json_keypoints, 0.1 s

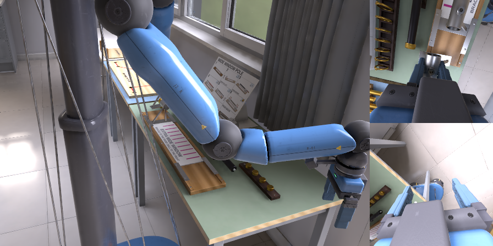R 618 -192 205, 0 0 -100, 0 -100 0, 94. L 20 708 147, 20 -19 -96, -86 -51 -8, 33. Base. Camera 255 -866 781, -6 88 -46, 100 9 4
{"right": {"points": [617.8, -191.9, 324.7, 617.8, -134.9, 204.7, 617.8, -248.9, 204.7]}, "left": {"points": [-4.1, 731.0, 262.1, -2.8, 694.3, 144.9, 42.6, 721.1, 148.9]}, "base": [0.0, 0.0, 0.000]}

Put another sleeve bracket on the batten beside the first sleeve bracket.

{"right": {"points": [618.2, -192.3, 324.4, 618.2, -135.3, 204.4, 618.2, -249.3, 204.4]}, "left": {"points": [-21.4, 726.6, 241.2, -24.0, 688.8, 125.3, 14.3, 709.2, 125.9]}, "base": [0.0, -0.1, -0.001]}
